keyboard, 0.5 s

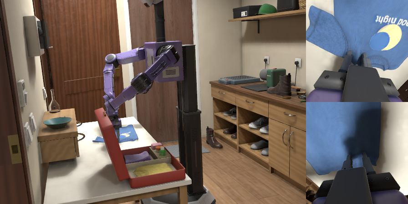R -323 604 2169, 0 100 0, -98 0 -19, 33. L -276 604 1921, 0 100 0, 98 0 19, 32. Base. Camera 619, -1 20 98, 100 7 0

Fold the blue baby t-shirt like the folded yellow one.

R> d6 w1 x12 L> d5 w1 x12
